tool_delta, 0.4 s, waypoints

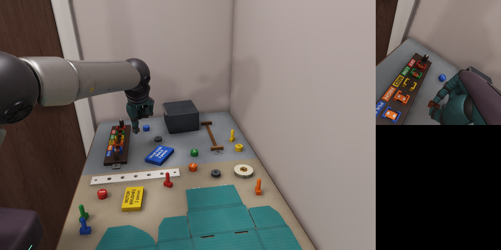R -174 406 795, -6 100 0, -7 0 100, 1, tips 15 35 124, 16 58 125, 7 44 65, -10 42 58, -22 41 52. Base. Camera 483, -1 45 89, 100 3 0

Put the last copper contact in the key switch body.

R561533530500500498499t501508498i501493498m500500500r500499501l500500500 B500500500
